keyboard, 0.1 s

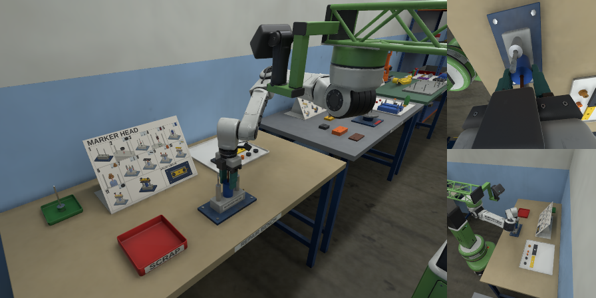R 17 574 846, 0 100 0, -68 0 73, 42. Base. Camera 1484, 0 45 89, 100 0 0

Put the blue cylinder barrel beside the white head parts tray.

> r2 x10
